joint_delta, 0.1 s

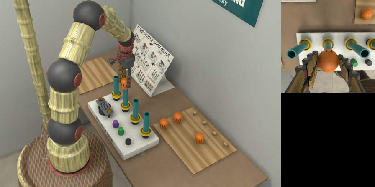R joints -49 12 33 91 0 43 34, 391 419 1021, 0 0 -100, 26 -97 0, 48. Torso joints 295. Base. Camera 27 -809 2144, 25 68 -69, 95 -31 4

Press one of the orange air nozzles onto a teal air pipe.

R500505504499500492500493 B500500500
